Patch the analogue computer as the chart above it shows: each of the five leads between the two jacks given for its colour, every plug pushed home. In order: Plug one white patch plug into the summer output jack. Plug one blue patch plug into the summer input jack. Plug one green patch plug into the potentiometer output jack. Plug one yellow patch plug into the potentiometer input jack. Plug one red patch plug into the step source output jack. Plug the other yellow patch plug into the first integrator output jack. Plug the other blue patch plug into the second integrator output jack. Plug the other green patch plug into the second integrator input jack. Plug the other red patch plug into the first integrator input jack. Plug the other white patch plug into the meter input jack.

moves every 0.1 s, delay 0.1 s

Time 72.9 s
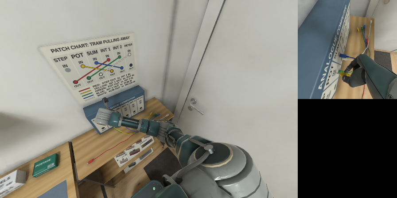C545 R442647343440577521577550540001t515534625i516556626m506545563r490543556l478542551e530620313

R496502506
hold
R499502503
Rt501513496i502487496
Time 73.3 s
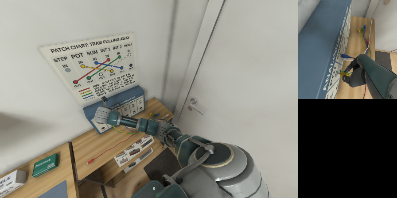C545 R440647345440577521577549540001t514534625i516556626m506545563r490543556l478542551e529620314

Rt502515495i503485495
Rt502517495i503483494
Rt502518494i503480492
Rt503519493i503478491
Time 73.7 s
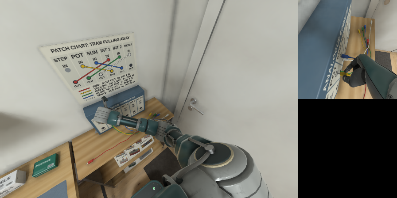C545 R440647345440577521577549540000t514535625i517557627m506545563r490543556l478542551e529619314

Rt504524490i505474488
Rt505534484i507465481
R499501502501501501500t507538480i509460476
R497501504502503501500
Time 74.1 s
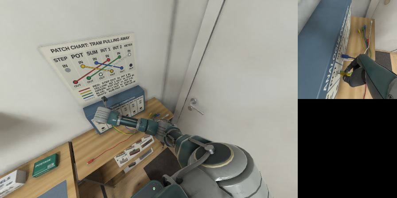C545 R440647345440577521577549540000t513536624i516556626m506545563r490543556l478542551e529620314

R495502505501505500500
R494501506501508499500i509460475
R493500506500509499500
R493500507500508500500
